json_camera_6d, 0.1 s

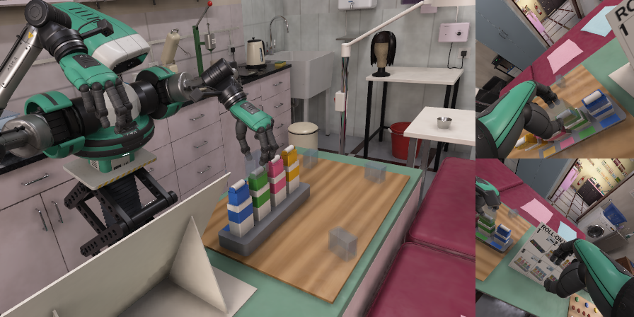R -241 -69 671, 9 91 40, 79 18 -59, 38, tips 15 20 125, 24 73 125, 6 73 126, -10 41 66, -21 39 59. L 44 -2 841, 10 92 39, -79 -16 59, 28, tips 14 -26 123, 23 -69 125, 6 -69 125, -10 -43 56, -22 -42 51. Base. Camera 546, -9 -91 -40
{"right": {"position": [-0.241, -0.069, 0.671], "rotation": [0.608, -0.367, 0.703, 0.788, 0.176, -0.590], "gripper": 0.038, "thumb": [0.015, 0.020, 0.125], "index": [0.024, 0.073, 0.125], "middle": [0.006, 0.073, 0.126], "ring": [-0.010, 0.041, 0.066], "little": [-0.021, 0.039, 0.059]}, "left": {"position": [0.044, -0.002, 0.841], "rotation": [-0.605, 0.367, -0.707, -0.790, -0.164, 0.591], "gripper": 0.028, "thumb": [0.014, -0.026, 0.123], "index": [0.023, -0.069, 0.125], "middle": [0.006, -0.069, 0.125], "ring": [-0.010, -0.043, 0.056], "little": [-0.022, -0.042, 0.051]}, "base": [0.000, 0.000, 0.000]}

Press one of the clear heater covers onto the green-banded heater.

{"right": {"position": [-0.240, -0.069, 0.670], "rotation": [0.608, -0.368, 0.703, 0.788, 0.176, -0.590], "gripper": 0.038, "thumb": [0.015, 0.021, 0.125], "index": [0.023, 0.073, 0.125], "middle": [0.006, 0.073, 0.126], "ring": [-0.010, 0.041, 0.066], "little": [-0.021, 0.039, 0.060]}, "left": {"position": [0.043, -0.018, 0.834], "rotation": [-0.605, 0.367, -0.706, -0.789, -0.160, 0.593], "gripper": 0.013, "thumb": [0.016, -0.053, 0.114], "index": [0.022, -0.054, 0.121], "middle": [0.005, -0.055, 0.120], "ring": [-0.011, -0.043, 0.056], "little": [-0.022, -0.042, 0.051]}, "base": [0.000, 0.000, 0.000]}
